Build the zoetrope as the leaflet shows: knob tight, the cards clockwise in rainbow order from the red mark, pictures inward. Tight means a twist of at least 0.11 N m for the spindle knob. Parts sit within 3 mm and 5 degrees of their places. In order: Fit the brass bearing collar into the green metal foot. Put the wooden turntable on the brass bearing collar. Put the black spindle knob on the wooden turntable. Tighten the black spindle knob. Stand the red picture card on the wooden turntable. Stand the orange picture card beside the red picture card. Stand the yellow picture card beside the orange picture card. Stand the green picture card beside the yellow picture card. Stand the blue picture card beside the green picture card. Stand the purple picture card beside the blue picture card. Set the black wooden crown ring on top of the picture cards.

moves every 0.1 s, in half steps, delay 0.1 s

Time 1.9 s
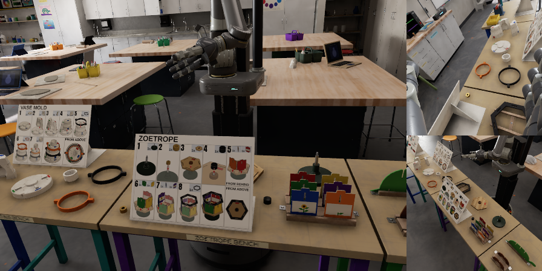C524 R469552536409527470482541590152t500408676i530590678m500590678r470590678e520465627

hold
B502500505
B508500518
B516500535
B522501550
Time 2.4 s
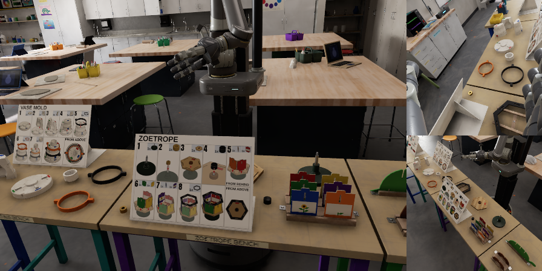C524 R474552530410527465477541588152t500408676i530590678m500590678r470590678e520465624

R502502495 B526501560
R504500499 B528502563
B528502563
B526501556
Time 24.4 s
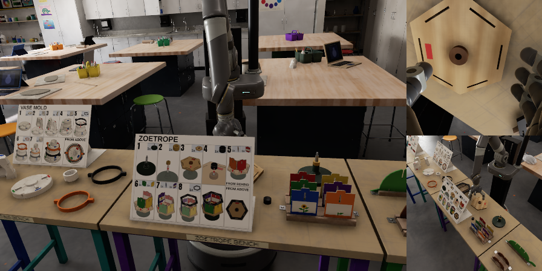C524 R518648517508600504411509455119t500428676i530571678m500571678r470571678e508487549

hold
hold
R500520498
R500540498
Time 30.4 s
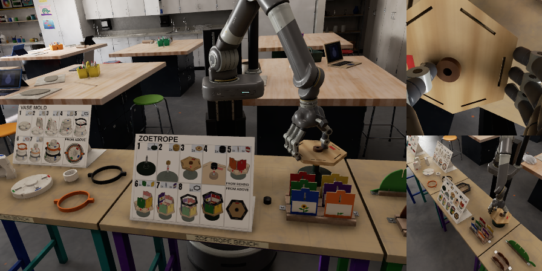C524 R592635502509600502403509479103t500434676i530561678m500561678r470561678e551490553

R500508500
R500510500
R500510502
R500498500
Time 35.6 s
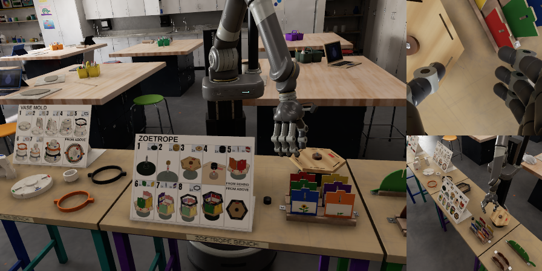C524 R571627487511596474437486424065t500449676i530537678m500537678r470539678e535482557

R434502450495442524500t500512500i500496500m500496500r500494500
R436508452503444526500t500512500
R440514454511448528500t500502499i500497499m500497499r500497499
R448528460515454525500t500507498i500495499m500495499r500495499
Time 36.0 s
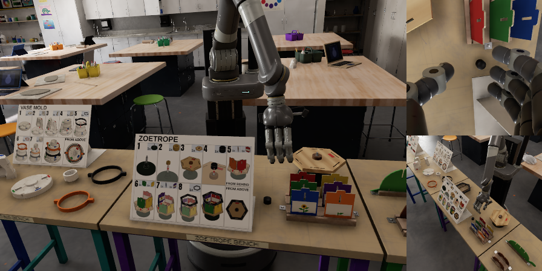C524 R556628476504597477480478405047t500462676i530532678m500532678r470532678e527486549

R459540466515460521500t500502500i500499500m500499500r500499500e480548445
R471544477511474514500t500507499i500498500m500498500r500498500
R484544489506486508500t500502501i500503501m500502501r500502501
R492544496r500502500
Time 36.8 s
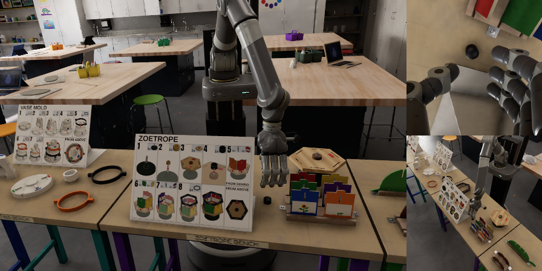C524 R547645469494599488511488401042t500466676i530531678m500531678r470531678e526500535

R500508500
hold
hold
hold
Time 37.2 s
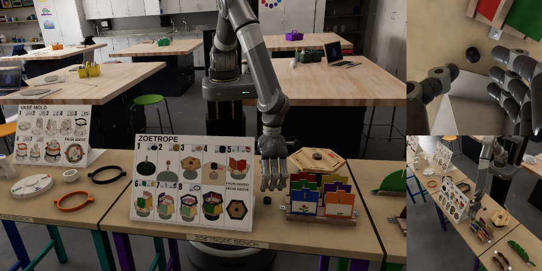C524 R547648469494599487511488401042t500466676i530531678m500531678r470531678e526502533

R496522496t500499500i500501500m500501500r500501500
R494546494
R494554494
R496548496
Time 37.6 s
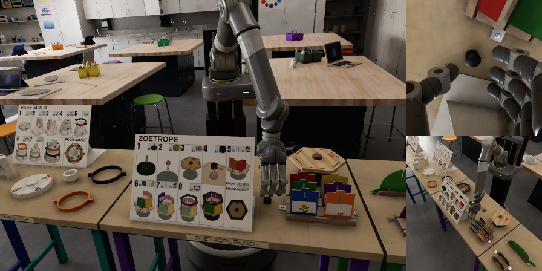C524 R546656468494599488510488401043t500466676i530532678m500532678r470532678e527507529

R498538500500500500500
R500528500
R500518500
hold
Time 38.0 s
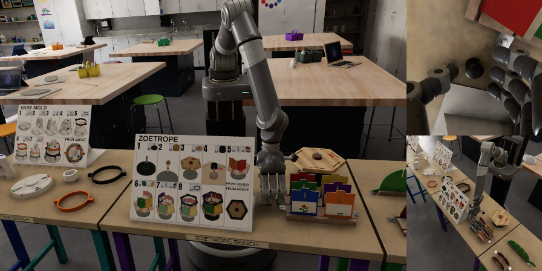C524 R546663468494599488510489401043t500466676i530532678m500532678r470532678e529511527

R500504500
Rt500504500i500496500m500496500r500496500
Rt500512500i500488500m500488500r500488500
Rm500488500r500488500
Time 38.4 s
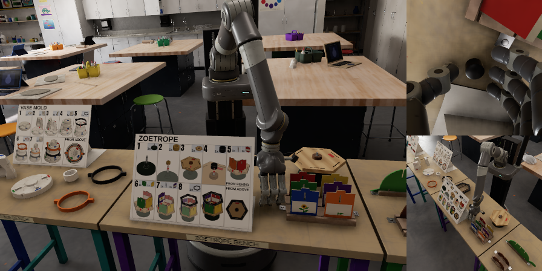C524 R546663468494599488510489401036t500469676i530528678m500528678r470528678e529512526

Rt500501500i500499500m500499500r500499500
Rt500504499i500499500m500498500r500499500
Rt500506498i500498499m500496499r500498499
Rt500509498i500495499m500494499r500495499
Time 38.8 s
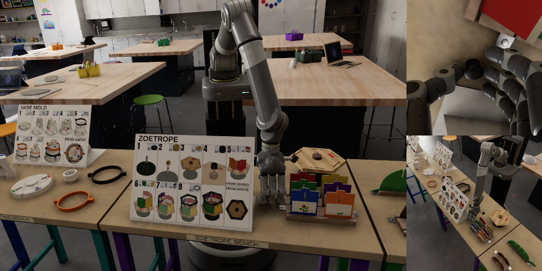C524 R546663468494599488510489401025t500475675i530523678m500523678r470523678e529512526

hold
Rt500507498i500497499m500494498r500497499
Ri500497499m500492497r500497499
Ri500498500
R500496500m500492498
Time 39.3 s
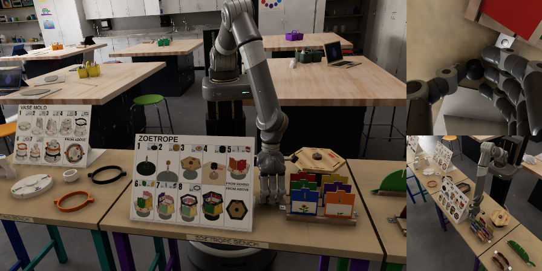C524 R546663468494599488510488401023t500477675i530518676m500524678r470518677e529512526

R500468500
R500436500
R500412502500496500500
R502402504500492500500
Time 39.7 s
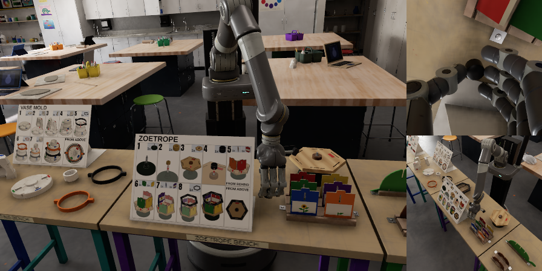C524 R546651468494599487512488401023t500478675i530517677m500524679r470517676e526504532

R508398506498486498500
R514398509496478498500
R525404519492458500500
R537416527488440500500e470444561
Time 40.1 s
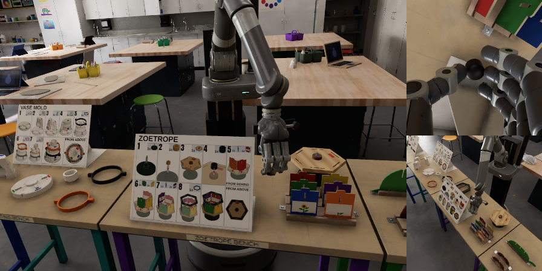C524 R550628471498598482531483406023t500478675i530517677m500524679r470517676e522489545

R545446532484428503500e474458551
R547474534482422507500
R551490534482418511500
R553494534484418513500
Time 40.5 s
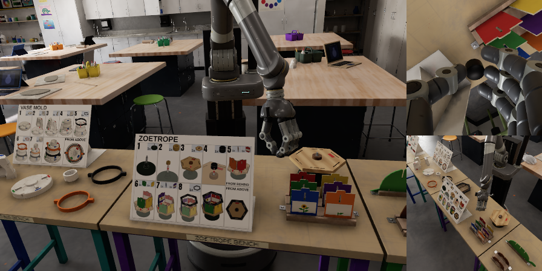C524 R559620477507596471574476437023t500478675i530517677m500524679r470517676e518483553

R551496534487418517500
R551498534487418521500
R555500536489420520500m500491497
R555500536491420522500
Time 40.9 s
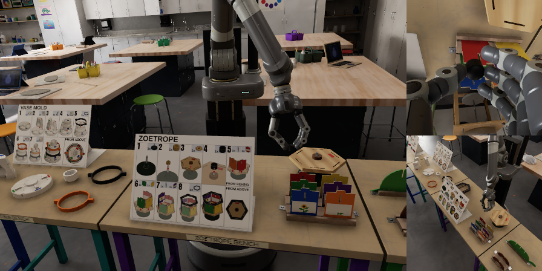C524 R571620485513594467599485497023t500478675i530517677m500524679r470517676e520480557

R551502534495418522500
R553504532497418522500e481520471
R551506528501420522500e474530457
R549508528507424522500e478538451
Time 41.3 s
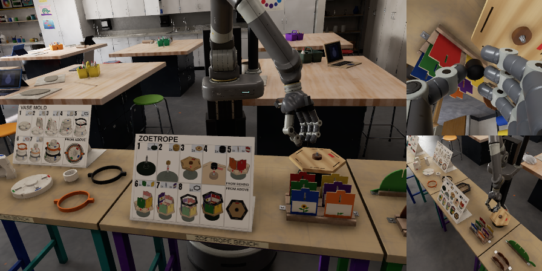C524 R584620493515595474577504563023t500478675i530517677m500524678r470517676e517484551

R545510526511430518500e482546447
R543510522515436515500
R541512520519436513500
R541514522524436511500
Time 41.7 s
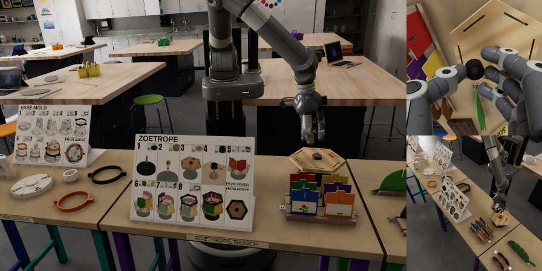C524 R593622498512599489541505591023t500478675i530517677m500524678r470517676e515492542

R537518521524440507500
R531528515520452503500
R522536511514466501500
R510538506
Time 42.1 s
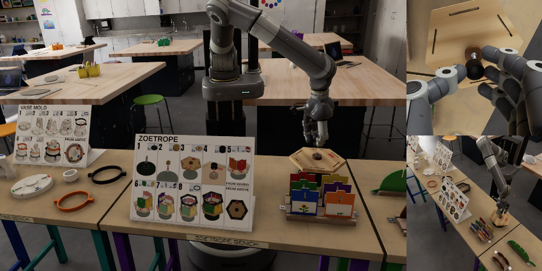C524 R600627503507599510501490599023t500478675i530517677m500524678r470517676e517506530

R502530502500496500500
R498516500
R500506500
hold
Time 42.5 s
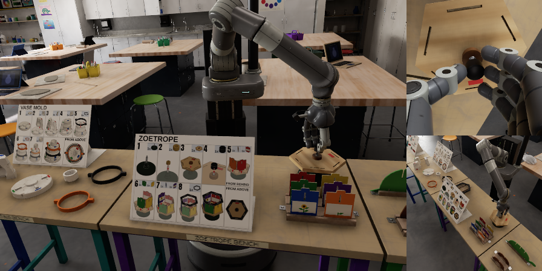C524 R601633503507599512496488599023t500478675i530517677m500524678r470517676e519511527

hold
hold
hold
R498500498502500502500
R498502498504500502500
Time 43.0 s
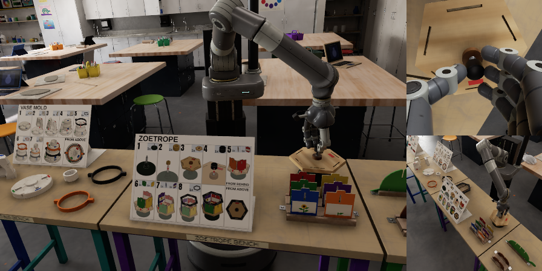C524 R601633503507599512496488599023t500478675i530517677m500524678r470517676e519511527

R498502498506500502500
R498502498
R500506500
R500510502
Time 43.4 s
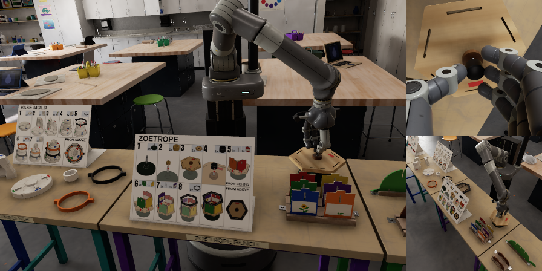C524 R601634503505599515497485599023t500478675i530517677m500524678r470517676e520513526

R500510500
R500510500
R500510500
R500508500
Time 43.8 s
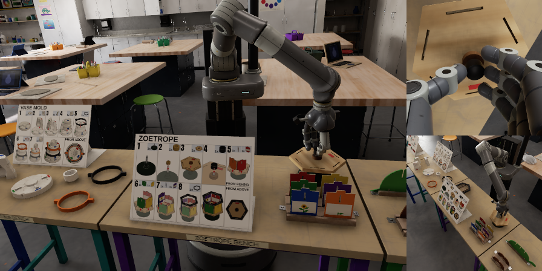C524 R601636503505599515497485599023t500478675i530517677m500524678r470517676e521514525

hold
hold
R500498500500524504500
R500498500502550510500
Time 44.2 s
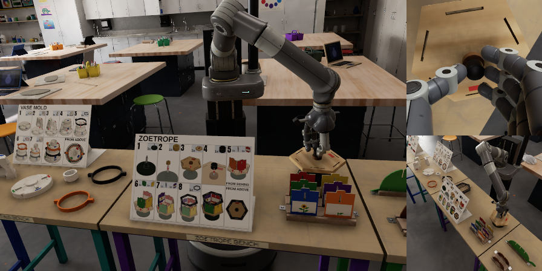C524 R601637503505599515499485599023t500478675i530517677m500524678r470517676e521514524

R500500502502574512500e547460528
R500500502501594514500e574438547
R502498502501600516500
R502498500501602514500
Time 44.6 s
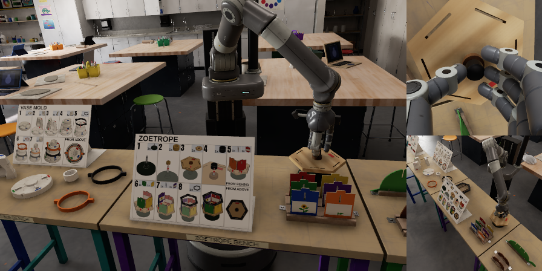C524 R601637503504599513558487580023t500477675i530517677m500524678r470517676e530506531

R500498498500602512500m500491498
R502498500500602512500t500506499
R502500498500602512500
R502500498500604512500t500507498
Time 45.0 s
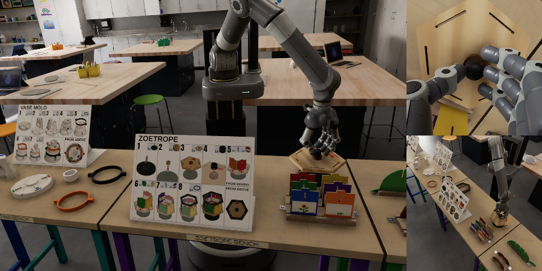C524 R601637504504599511600496504023t500476676i530517677m500522678r470517676e540500538

R500500498500606512500m500493498
R500500498500606512500
R500500498500608512500
R500500498500608510500
